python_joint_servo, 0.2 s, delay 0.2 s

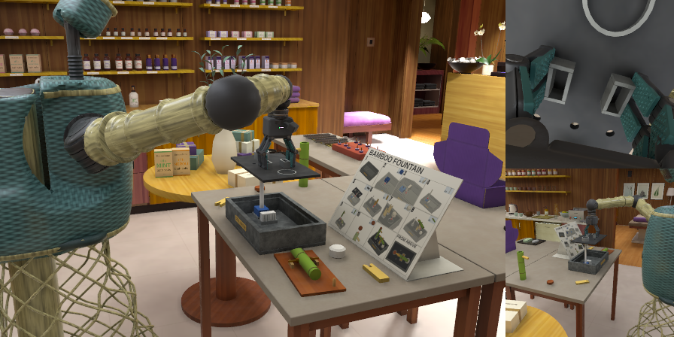R joints 125 60 65 121 108 87 -31, 607 -273 239, -1 0 -100, -100 5 1, 81. Torso joints 632. Base. Camera -35 -1578 606, 38 89 -26, 92 -39 0
arm.servo_j([2.190, 1.041, 1.132, 2.107, 1.892, 1.522, -0.536])
arm.gripper.move(0.081)
torso.move(0.632)
base.move(0.000, 0.000, 0.000)

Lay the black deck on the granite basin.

arm.servo_j([2.182, 1.044, 1.126, 2.112, 1.883, 1.508, -0.535])
arm.gripper.move(0.061)
